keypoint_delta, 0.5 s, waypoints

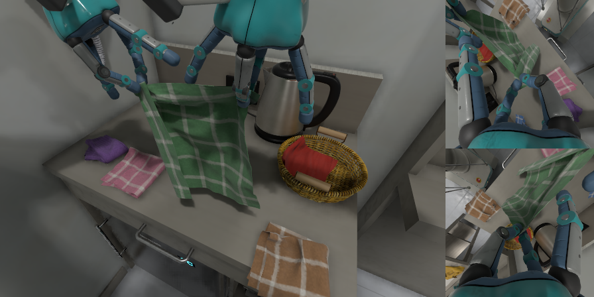R 28 124 239, -8 98 19, 39 -15 91, 0, tips 0 -4 124, 76 0 122, 0 4 127, -75 0 122. L -126 132 300, 49 87 -8, -39 14 -91, 0, tips 0 9 124, 85 0 117, 0 -4 123, -76 0 122. Base. Head 13 41. Camera 533, 0 66 75, 100 0 0

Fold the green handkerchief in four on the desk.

R498482506506501501503500502t500521487i500500500m500466477r500500500 L502486504490505477510497524t500511500i511500491m500485500r480500487 B500500500 E501500
